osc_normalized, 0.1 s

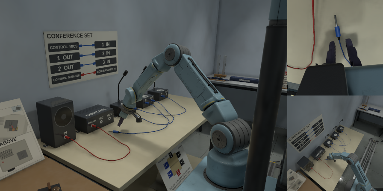R 672 -82 65, 39 16 -90, 40 -92 2, 24. Base. Camera -127 803 568, 56 -78 -27, -81 -58 0

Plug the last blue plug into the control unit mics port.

[0.022, 0.012, -0.056, 0.006, 0.004, 0.000, 0.32, 0.000, 0.000, 0.000]
